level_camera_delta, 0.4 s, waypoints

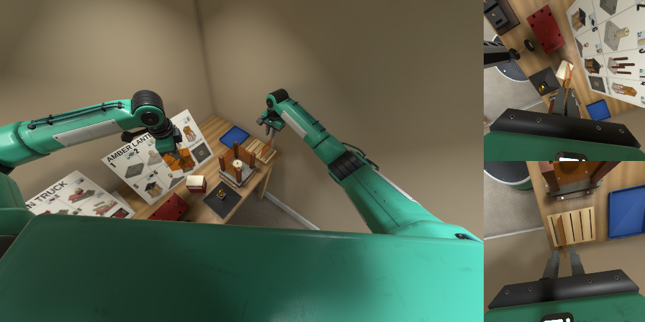R 147 626 569, 1 100 0, -77 1 64, 22. L -239 485 341, 0 100 1, -25 -1 97, 2. Base. Camera 803, 0 84 54, 100 0 0

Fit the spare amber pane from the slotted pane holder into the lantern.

R501501500500500500500 L444492484499516501498 B500500500
